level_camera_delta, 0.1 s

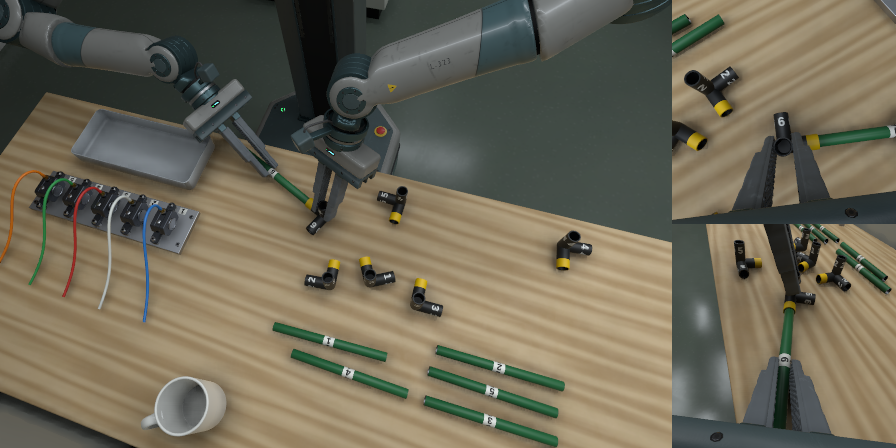R -188 718 445, 58 62 -53, -68 0 -74, 15. L -69 698 338, -25 93 -28, -74 0 67, 20. Camera 737, -6 91 40, 100 7 0

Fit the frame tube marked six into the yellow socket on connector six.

R506500494500500500485 L500503500500500500480
